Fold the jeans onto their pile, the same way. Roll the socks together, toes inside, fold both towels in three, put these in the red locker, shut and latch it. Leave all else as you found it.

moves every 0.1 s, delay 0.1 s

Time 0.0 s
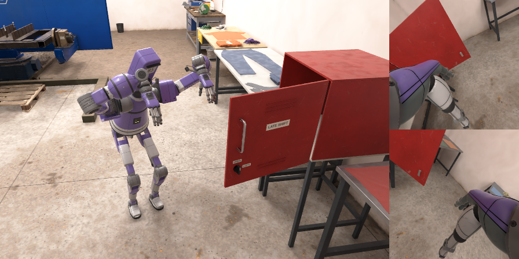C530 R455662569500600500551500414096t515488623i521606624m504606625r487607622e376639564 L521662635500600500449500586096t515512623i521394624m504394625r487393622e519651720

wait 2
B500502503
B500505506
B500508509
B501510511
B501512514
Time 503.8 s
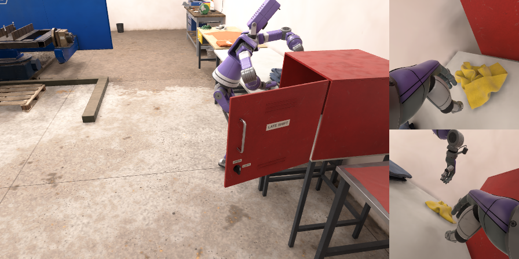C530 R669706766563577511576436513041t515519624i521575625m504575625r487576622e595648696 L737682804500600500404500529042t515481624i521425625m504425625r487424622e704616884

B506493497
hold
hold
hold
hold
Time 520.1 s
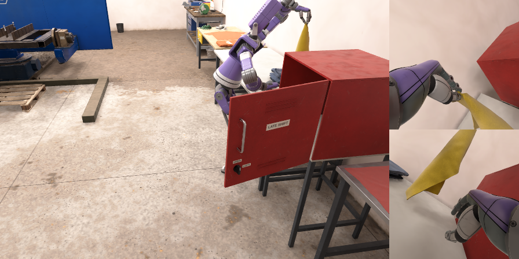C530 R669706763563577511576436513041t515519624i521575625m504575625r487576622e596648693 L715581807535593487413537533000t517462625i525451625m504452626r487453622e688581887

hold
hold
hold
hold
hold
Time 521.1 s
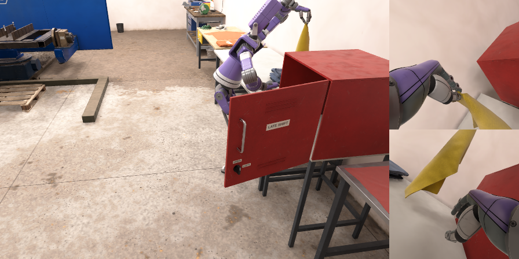C530 R669706763563577511576436513041t515519624i521575625m504575625r487576622e596648693 L715581807535593487413537533000t517462625i525451625m504452626r487453622e688581887

hold
hold
hold
hold
hold
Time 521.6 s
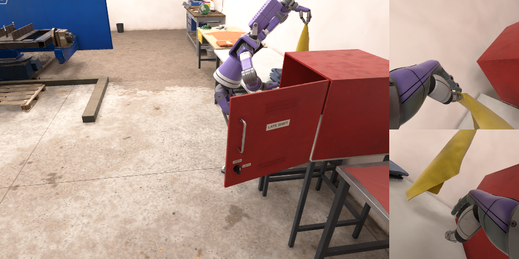C530 R669706763563577511576436513041t515519624i521575625m504575625r487576622e596648693 L715581807535593487413537533000t517462625i525451625m504452626r487453622e688581887

hold
hold
hold
hold
hold
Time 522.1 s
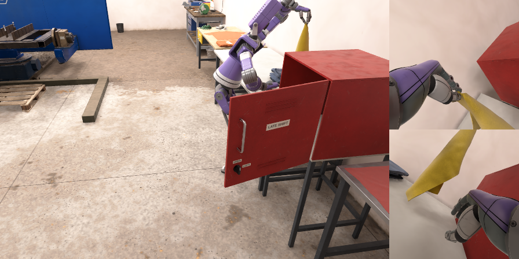C530 R669706763563577511576436513041t515519624i521575625m504575625r487576622e596648693 L715581807535593487413537533000t517462625i525451625m504452626r487453622e688581887

hold
hold
hold
hold
hold
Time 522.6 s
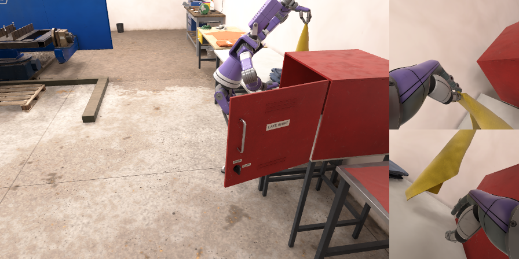C530 R669706763563577511576436513041t515519624i521575625m504575625r487576622e596648693 L715581807535593487413537533000t517462625i525451625m504452626r487453622e688581887

hold
hold
hold
hold
hold
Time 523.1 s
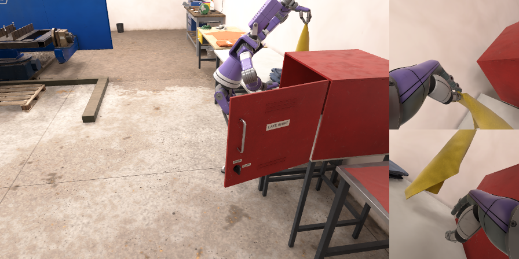C530 R669706763563577511576436513041t515519624i521575625m504575625r487576622e596648693 L715581807535593487413537533000t517462625i525451625m504452626r487453622e688581887

hold
hold
hold
hold
hold
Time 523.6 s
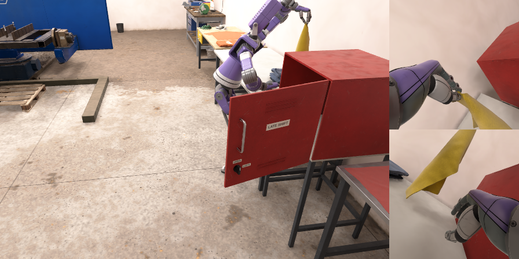C530 R669706763563577511576436513041t515519624i521575625m504575625r487576622e596648693 L715581807535593487413537533000t517462625i525451625m504452626r487453622e688581887

hold
hold
hold
hold
hold
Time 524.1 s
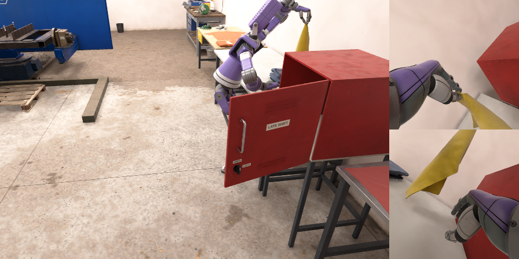C530 R669706763563577511576436513041t515519624i521575625m504575625r487576622e596648693 L715581807535593487413537533000t517462625i525451625m504452626r487453622e688581887

hold
hold
hold
hold
hold
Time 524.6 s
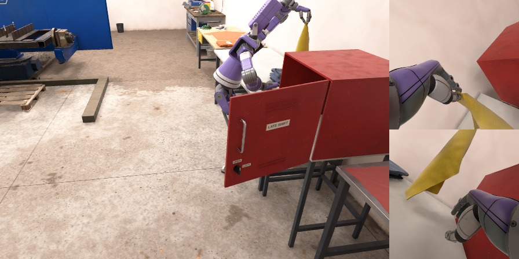C530 R669706763563577511576436513041t515519624i521575625m504575625r487576622e596648693 L715581807535593487413537533000t517462625i525451625m504452626r487453622e688581887

hold
hold
hold
hold
hold
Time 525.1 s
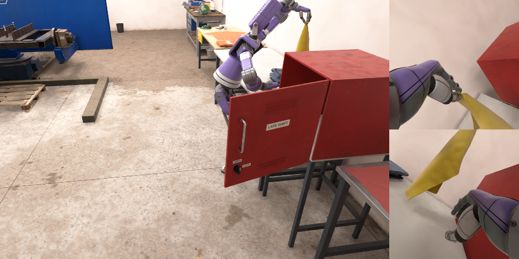C530 R669706763563577511576436513041t515519624i521575625m504575625r487576622e596648693 L715581807535593487413537533000t517462625i525451625m504452626r487453622e688581887

hold
hold
hold
hold
hold
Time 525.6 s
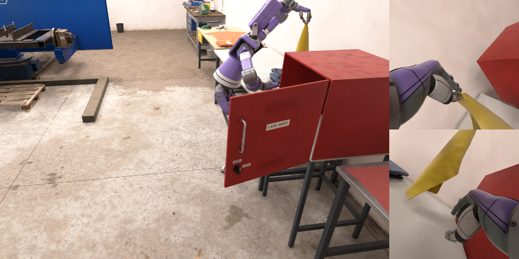C530 R669706763563577511576436513041t515519624i521575625m504575625r487576622e596648693 L715581807535593487413537533000t517462625i525451625m504452626r487453622e688581887

hold
hold
hold
hold
hold
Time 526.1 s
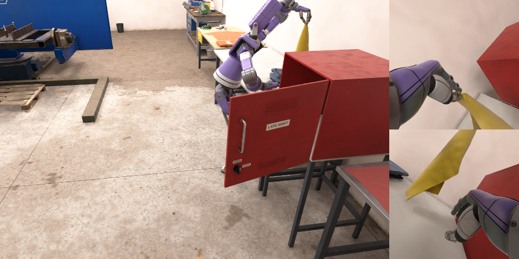C530 R669706763563577511576436513041t515519624i521575625m504575625r487576622e596648693 L715581807535593487413537533000t517462625i525451625m504452626r487453622e688581887

hold
hold
hold
hold
hold
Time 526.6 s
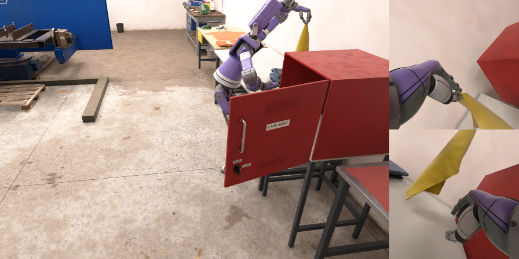C530 R669706763563577511576436513041t515519624i521575625m504575625r487576622e596648693 L715581807535593487413537533000t517462625i525451625m504452626r487453622e688581887

hold
hold
hold
hold
hold
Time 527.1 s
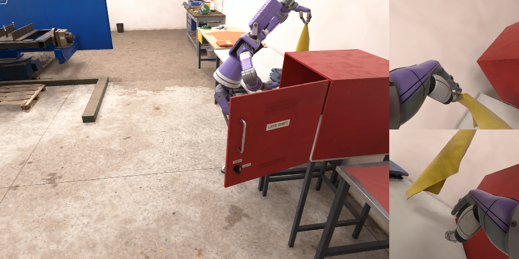C530 R669706763563577511576436513041t515519624i521575625m504575625r487576622e596648693 L715581807535593487413537533000t517462625i525451625m504452626r487453622e688581887

hold
hold
hold
hold
hold
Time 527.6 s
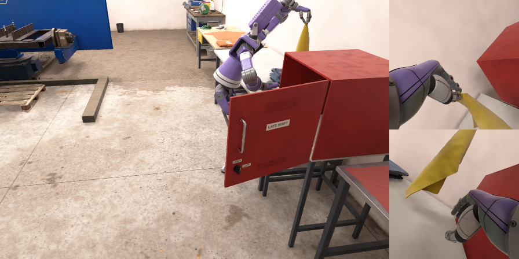C530 R669706763563577511576436513041t515519624i521575625m504575625r487576622e596648693 L715581807535593487413537533000t517462625i525451625m504452626r487453622e688581887

hold
hold
hold
B496499501
B487496503
L498499500 B475492506
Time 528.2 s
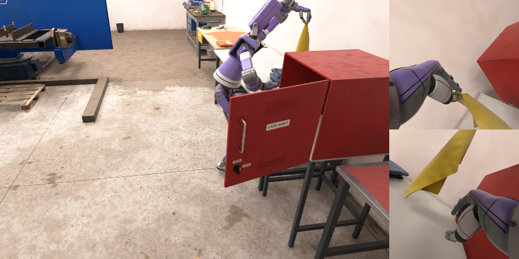C530 R668706763563577511576436513041t515519624i521575625m504575625r487576622e594648694 L714581807535593487413537533000t517462625i525451625m504452626r487453622e685581888

B463488509
B452484511
B446481512
B441479514
B439478515
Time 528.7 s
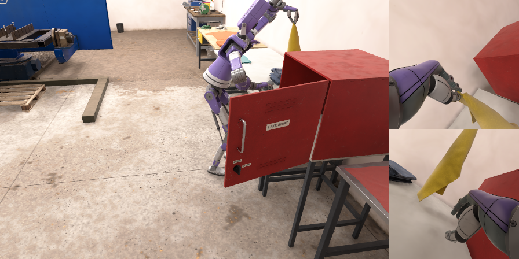C530 R643706767563577513575436516041t515519624i521575625m504575625r487576622e573648694 L687581812535593488412537529000t517462625i525451625m504452626r487453622e656581891

B440479514
B445481513
B451483512
B460486510
B469490507
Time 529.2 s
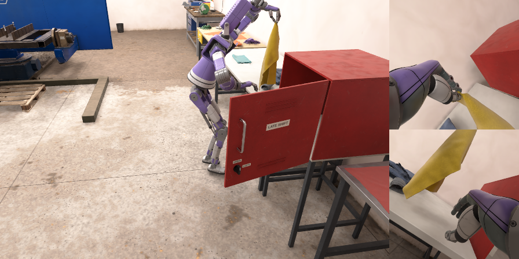C530 R615706769562577516574436520041t515519624i521575625m504575625r487576622e548648693 L657580817536593490411538525000t517462625i525451625m504452626r487453622e622581894

B482494504
hold
B500501501
B501504501
B499507502
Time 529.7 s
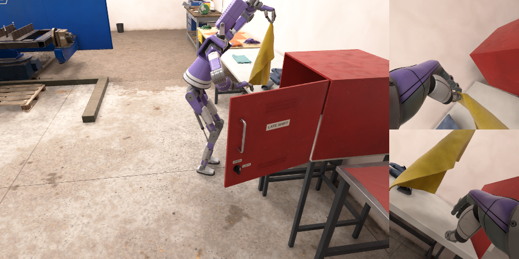C530 R612706770562577517574436520041t515519624i521575625m504575625r487576622e545648693 L653581818536593490410537524000t517462625i525451625m504452626r487453622e617581895

B497509503
B497510504
B497512504
B497515505
B496517506
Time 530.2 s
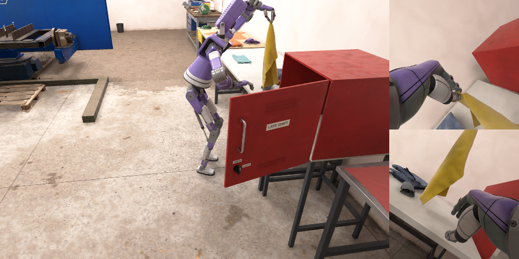C530 R612706777562577518574436521041t515519624i521575625m504575625r487576622e547648700 L653581825536593491410537523000t517462625i525451625m504452626r487453622e616581903

B496519507
B496521508
B496523508
B495525509
B495527509
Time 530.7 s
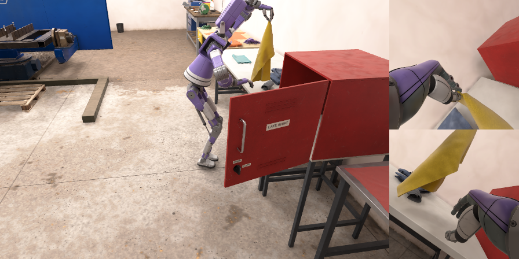C530 R614706791561577520573436523041t515519624i521575625m504575625r487576622e551648712 L653581841536593492409537520000t517462625i525451625m504452626r487453622e614581917

B494528510
B494530511
B493532512
B493533512
B493534512
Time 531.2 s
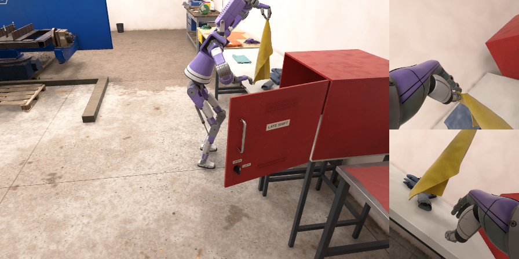C530 R616706811560577522572436526041t515519624i521575625m504575625r487576622e556648729 L653581862537593493409537517000t517462625i525451625m504452626r487453622e611581936

B493536512
B493537513
B493538514
B492539514
B492540514
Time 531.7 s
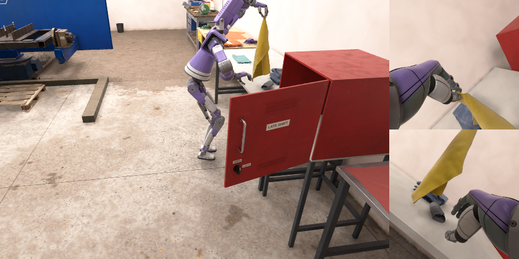C530 R617706835559577525571436530041t515519624i521575625m504575625r487576622e562648750 L652581888537593495408537512000t517462625i525451625m504452626r487453622e606581960

B492540514
B492540514
B492540514
B491541515
B491541515
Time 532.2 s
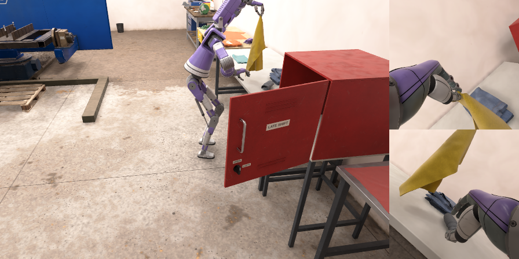C530 R617706861558577528569436534041t515519624i521575625m504575625r487576622e566648773 L649581916537593497408537507000t517462625i525451625m504452626r487453622e600581985

B492542515
B492542515
B492541515
B492541514
B492541514
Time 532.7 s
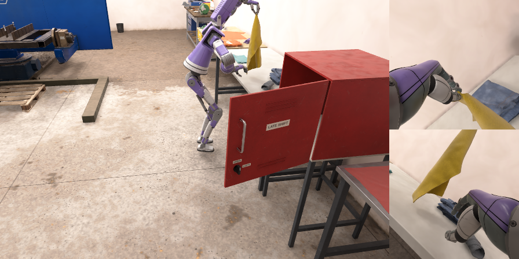C530 R616706888556577531567436537041t515519624i521575625m504575625r487576622e570648797 L644581944537593499407537502000t517462625i525451625m504452626r487453622e591581999

B492540514
B492538514
B492537513
B492537513
B493536513
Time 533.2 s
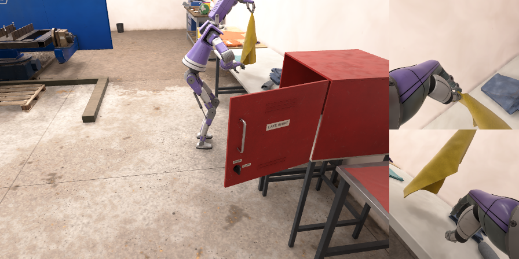C530 R613706912554577534565436541041t515519624i521575625m504575625r487576622e571648820 L639580970537593501407537498000t517462625i525451625m504452626r487453622e583581999

B493535513
B493533512
B494532511
B494530510
B494528510
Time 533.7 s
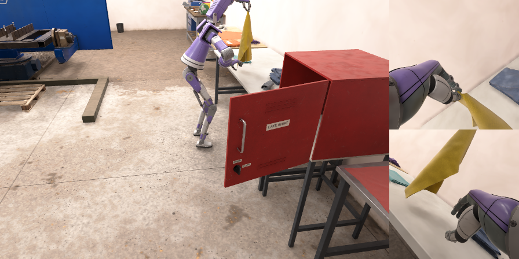C530 R609706934553577536563436543041t515519624i521575625m504575625r487576622e572648839 L633580993537593503408537493000t517462625i525451625m504452626r487453622e574581999

B494527510
B495525509
B496524508
B496522508
Lt501475490 B496519507
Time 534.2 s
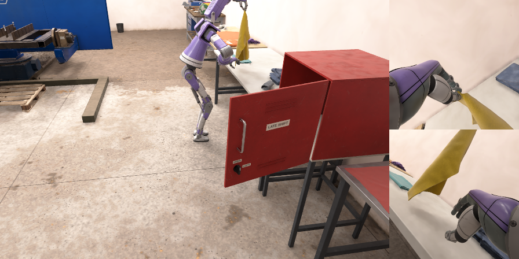C530 R606706949552577538562436546041t515519624i521575625m504575625r487576622e572648854 L628581999537593504408537490000t517462625i525451625m504452626r487453622e567581999

B496518506
B497515505
B498513505
B498511504
B498509503
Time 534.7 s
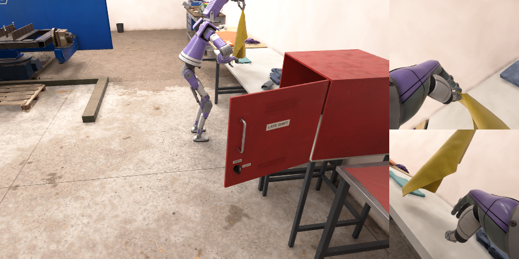C530 R604706959551577539561436547041t515519624i521575625m504575625r487576622e572648863 L625581999537593505408537489000t517462625i525451625m504452626r487453622e562581999

B499507502
B499504502
hold
hold
hold
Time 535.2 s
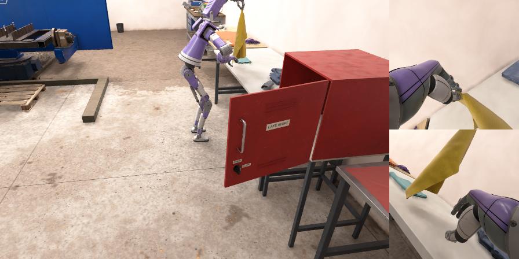C530 R604706961551577539561436547041t515519624i521575625m504575625r487576622e572648865 L623580999537593505408537488000t517462625i525451625m504452626r487453622e561581999

hold
hold
hold
hold
hold
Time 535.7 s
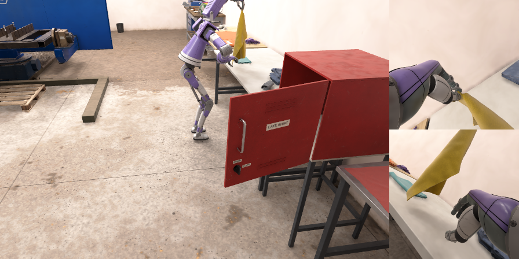C530 R604706961551577539561436547041t515519624i521575625m504575625r487576622e572648865 L623580999537593505408537488000t517462625i525451625m504452626r487453622e561581999

hold
hold
hold
hold
hold
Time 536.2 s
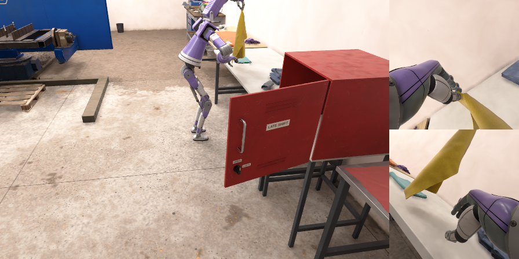C530 R604706961551577539561436547041t515519624i521575625m504575625r487576622e572648865 L623580999537593505408537488000t517462625i525451625m504452626r487453622e561581999

hold
hold
hold
hold
hold
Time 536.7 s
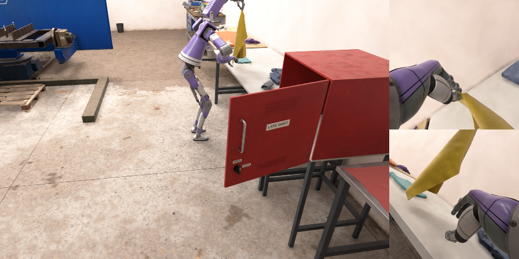C530 R604706961551577539561436547041t515519624i521575625m504575625r487576622e572648865 L623580999537593505408537488000t517462625i525451625m504452626r487453622e561581999

hold
hold
hold
hold
hold
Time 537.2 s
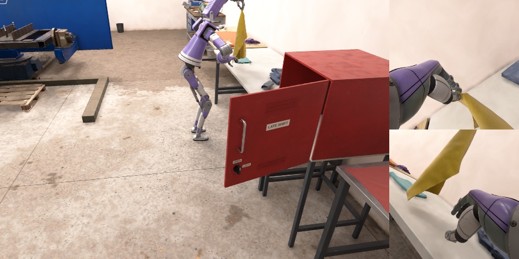C530 R604706961551577539561436547041t515519624i521575625m504575625r487576622e572648865 L623580999537593505408537488000t517462625i525451625m504452626r487453622e561581999

hold
hold
hold
hold
hold
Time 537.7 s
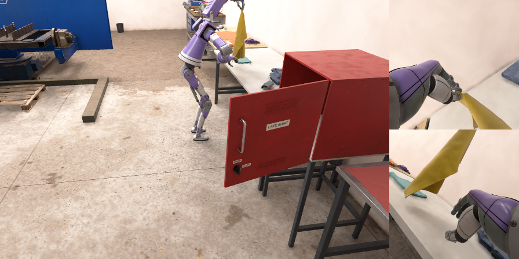C530 R604706961551577539561436547041t515519624i521575625m504575625r487576622e572648865 L623580999537593505408537488000t517462625i525451625m504452626r487453622e561581999

hold
hold
hold
hold
hold
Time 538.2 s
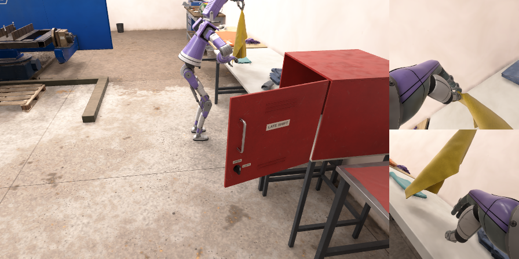C530 R604706961551577539561436547041t515519624i521575625m504575625r487576622e572648865 L623580999537593505408537488000t517462625i525451625m504452626r487453622e561581999

hold
hold
hold
hold
hold
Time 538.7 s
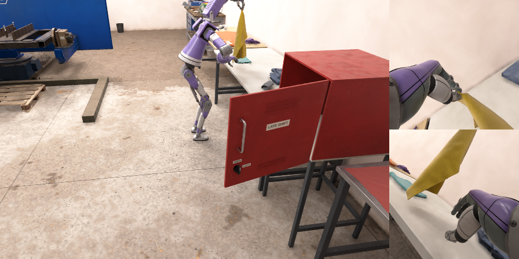C530 R604706961551577539561436547041t515519624i521575625m504575625r487576622e572648865 L623580999537593505408537488000t517462625i525451625m504452626r487453622e561581999

hold
hold
hold
hold
hold
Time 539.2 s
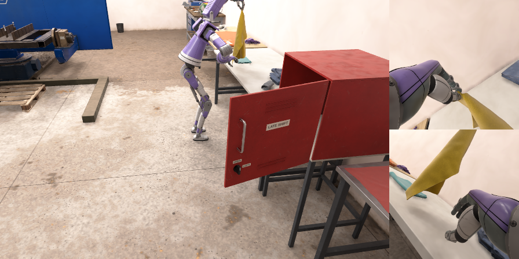C530 R604706961551577539561436547041t515519624i521575625m504575625r487576622e572648865 L623580999537593505408537488000t517462625i525451625m504452626r487453622e561581999

hold
hold
hold
hold
hold
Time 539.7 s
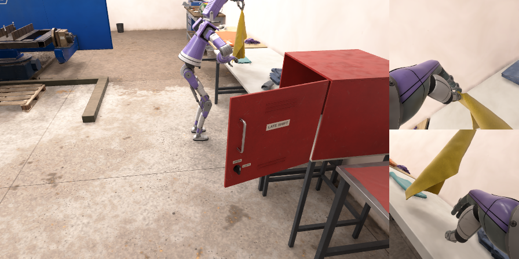C530 R604706961551577539561436547041t515519624i521575625m504575625r487576622e572648865 L623580999537593505408537488000t517462625i525451625m504452626r487453622e561581999

hold
hold
hold
hold
hold
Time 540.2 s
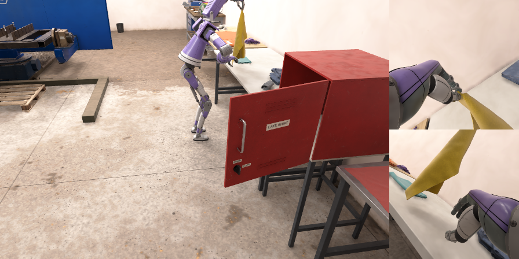C530 R604706961551577539561436547041t515519624i521575625m504575625r487576622e572648865 L623580999537593505408537488000t517462625i525451625m504452626r487453622e561581999

hold
hold
hold
hold
hold
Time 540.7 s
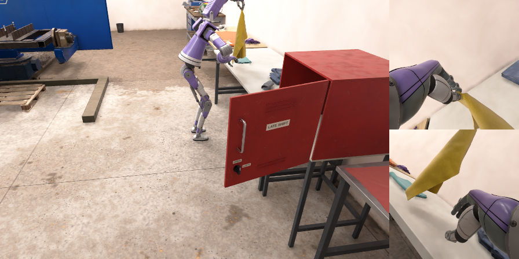C530 R604706961551577539561436547041t515519624i521575625m504575625r487576622e572648865 L623580999537593505408537488000t517462625i525451625m504452626r487453622e561581999

hold
hold
hold
R505498500501500501500 L500500499500503500500
R510495500502499503500 L500500499500506500500
R514491500503499505500 L499500499500508500500
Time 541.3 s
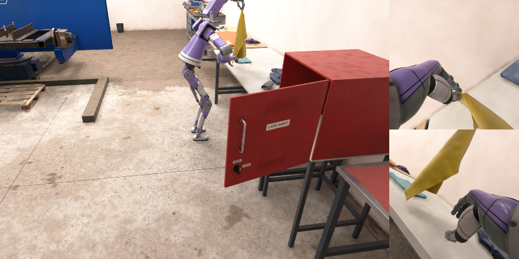C530 R606705961549577541562436546041t515519624i521575625m504575625r487576622e572647864 L623581999537593503408537492000t517462625i525451625m504452626r487453622e561582999

R516489499504499505500 L499499498500510500500
R517489499504499506500 L499499498500511500500
R518489499504499506500 L500500498499511500500
R518489499504499506500 L500500498499511500500
R518489500504499506500 L500500498500511500500
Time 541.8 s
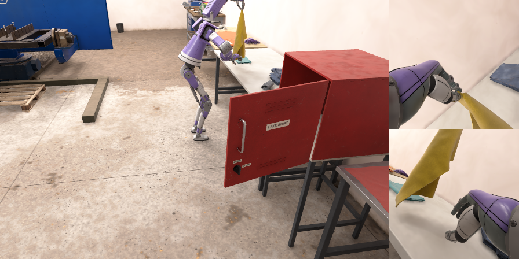C530 R614699961540579547567440543041t515519624i521575625m504575625r487576622e570641862 L623581999537593496408537510000t517462625i525451625m504452626r487453622e561586999

R517489500504499506500 L499499498500511500500
R516489499504499505500 L499500498500511500500
R516488499504499505500 L500500498500511500500
R515488499504499505500 L500500498500511500500
R515488499504499506500 L500500497499511500500
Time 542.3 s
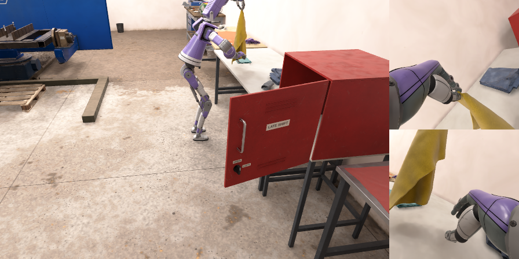C530 R623693961531579554573444540041t515519624i521575625m504575625r487576622e570637861 L623581999536593489412537529000t517462625i525451625m504452626r487453622e561590999

R515488500504499506500 L500500498499511500500
R514488500504499505500 L500500498500511500500e499504503
R513488500505498506500 L499500498500512500500
R513487499505499506500 L499500497500512500500
R512488499504499506500 L500500498500511500500
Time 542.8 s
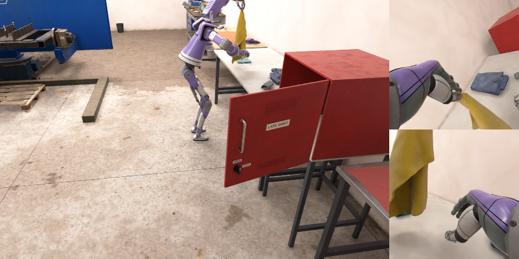C530 R630687961520577561578449538041t515519624i521575625m504575625r487576622e570634861 L623581999533593481420538546000t517462625i525451625m504452626r487453622e562594999

R511488500504499505500 L500499498500511500500
R510488500504499505500 L500500498500511501500
R510488500504499506500 L500500497500511500500
R509487500504499506500 L500500497500511500500
R508487500504499505500 L500500498500511500500
